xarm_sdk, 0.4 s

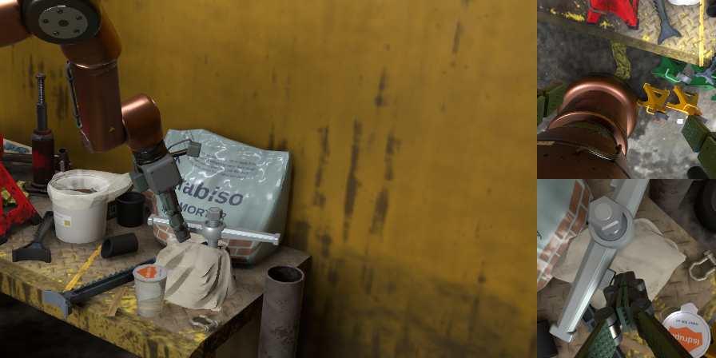R 637 -524 585, 31 -20 -93, -51 -86 1, 0. L 425 -77 867, 0 0 -100, 0 -100 0, 138. Camera -392 -1272 1189, 82 45 -35, 50 -86 8
right.set_servo_cartesian([637.3, -523.7, 585.3, 179.4, -21.6, -30.7])
right.set_gripper_position(0)
left.set_servo_cartesian([425.0, -76.6, 866.7, -179.9, 0.0, 0.0])
left.set_gripper_position(850)

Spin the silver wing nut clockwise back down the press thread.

right.set_servo_cartesian([763.5, -524.3, 583.7, 179.7, -21.2, -30.6])
left.set_servo_cartesian([425.2, -76.8, 866.5, -180.0, 0.0, 0.0])
